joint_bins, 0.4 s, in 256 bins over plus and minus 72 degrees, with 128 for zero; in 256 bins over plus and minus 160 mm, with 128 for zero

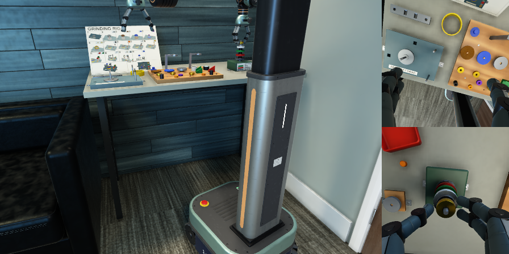R joints 14 24 89 -156 103 95, 485 -384 1022, 0 0 -100, 10 100 0, 35, tips 0 -27 146, 12 25 147, -12 25 147. L joints 31 0 84 0 -115 90, 563 239 1105, 0 0 -100, 0 -100 0, 126, tips 0 75 145, 12 -74 147, -12 -74 147. Torso joints 941. Base. Camera -677 709 1124, 78 -49 -39, -53 -85 -1

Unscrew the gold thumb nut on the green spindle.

128 128 128 128 128 212 53 128 132 129 128 125 128 128 124 128 128 128 128 128 128 128 255 128 128 128 128 128 128 128 128 128 128 128 128 128
